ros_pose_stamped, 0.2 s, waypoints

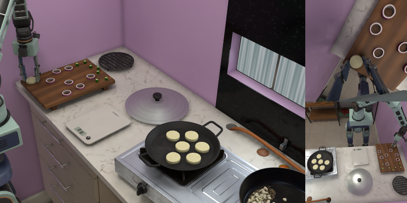R 341 402 72, 0 0 -100, 73 -68 0, 47. Base. Camera -231 -1235 1101, 50 65 -57, 80 -60 2
pose: {position: {x: 0.3411, y: 0.4023, z: 0.0724}, orientation: {x: -0.917, y: -0.399, z: 0.001, w: 0.002}}
gripper: {position: 0.0472}
base: {forward: 0.0000, left: 0.0000, turn_left: 0.000}

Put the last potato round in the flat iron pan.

pose: {position: {x: 0.3410, y: 0.4021, z: 0.0934}, orientation: {x: -0.917, y: -0.399, z: 0.000, w: 0.002}}
gripper: {position: 0.0470}
base: {forward: -0.0001, left: 0.0001, turn_left: 0.000}
